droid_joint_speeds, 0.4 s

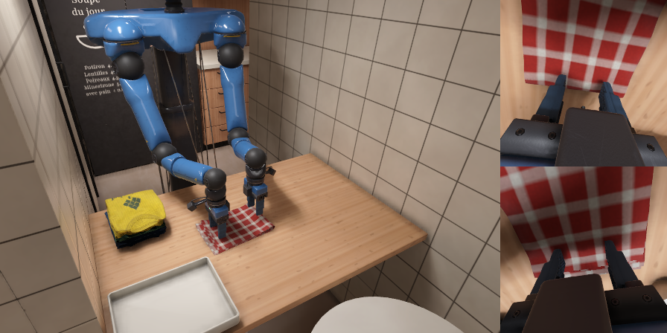R joints -17 24 79 0 -103 -77, 556 -74 25, 0 0 -100, 100 6 0, 60. L joints -15 20 89 0 -109 -71, 539 94 52, 1 0 -100, -100 -6 -1, 50. Torso joints 667. Base. Camera 1379 -391 829, -75 41 -52, 47 88 1

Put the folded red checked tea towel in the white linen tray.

[-0.02, -0.03, 0.19, 0.00, -0.16, 0.02, 0.47, -0.09, -0.10, 0.19, 0.00, -0.10, 0.09, 0.47, 0.000, 0.000, 0.000, 0.000]
